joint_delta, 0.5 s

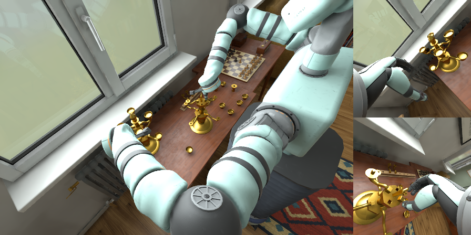R joints 110 18 -103 105 -131 112 -60, 384 -6 260, -5 -3 -100, 63 -78 -1, 26, tips 13 20 105, 20 58 105, 6 59 105. L joints 30 122 -42 115 113 -37 27, 414 475 374, -1 -1 -100, -100 0 1, 70, tips 12 2 105, 20 -80 105, 5 -80 105. Torso joints 320. Base. Camera 37 536 909, 46 -41 -79, -76 -64 -11

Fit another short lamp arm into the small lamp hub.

R499574536513592601625501t500500500m500500500 L500500500500500500500501t500501500i500500500m500500500 B500500500
